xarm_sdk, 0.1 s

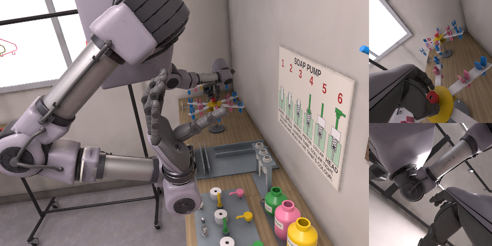R 70 -301 593, 60 -28 75, -75 12 65, 96, tips 15 -12 123, 26 105 124, 5 106 125, -16 106 122, -40 102 103. L 414 622 201, 0 0 -100, 25 -97 0, 32, tips 15 -23 125, 23 -70 125, 5 -70 125, -11 -40 66, -27 -38 60. Base. Camera -25 -702 747, 17 88 -44, 96 -25 -14
right.set_servo_cartesian([70.3, -301.4, 592.7, 41.1, -8.0, 73.8])
right.set_gripper_position(850)
right.move_thumb(15.0, -12.1, 123.1)
right.move_index(25.9, 105.5, 124.4)
right.move_middle(5.0, 106.4, 125.3)
right.move_ring(-16.1, 106.2, 121.7)
right.move_little(-39.7, 102.0, 103.2)
left.set_servo_cartesian([414.3, 621.9, 200.8, 180.0, -0.1, 14.7])
left.set_gripper_position(279)
left.move_thumb(14.9, -23.4, 124.7)
left.move_index(22.5, -69.9, 125.2)
left.move_middle(5.0, -70.1, 124.9)
left.move_ring(-11.3, -40.2, 66.1)
left.move_little(-27.1, -37.7, 59.6)
base.move(0.0, 0.0, 0.0)

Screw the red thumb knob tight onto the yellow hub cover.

right.set_servo_cartesian([70.2, -301.4, 592.4, 41.1, -8.0, 73.8])
right.move_thumb(15.0, -12.0, 123.1)
right.move_index(25.9, 105.4, 124.4)
right.move_middle(5.0, 106.3, 125.3)
right.move_ring(-16.1, 106.2, 121.8)
left.set_servo_cartesian([414.8, 622.3, 199.4, 180.0, 0.0, 14.7])
left.set_gripper_position(212)
left.move_thumb(14.9, -25.8, 124.2)
left.move_index(22.5, -65.4, 125.2)
left.move_middle(5.0, -65.0, 124.9)
left.move_ring(-11.5, -39.7, 65.8)
left.move_little(-27.1, -37.7, 59.7)
base.move(-0.1, -0.2, 0.0)
